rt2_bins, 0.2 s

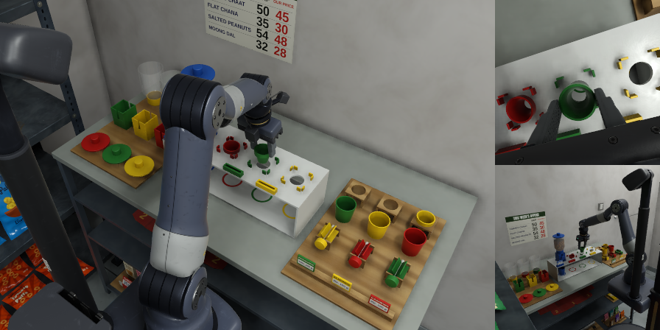R 538 107 196, 20 -1 -98, 0 -100 1, 49. Base. Camera -276 -411 1053, 59 41 -69, 58 -82 1

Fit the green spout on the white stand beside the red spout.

0 128 128 123 128 128 128 153 128 128 128
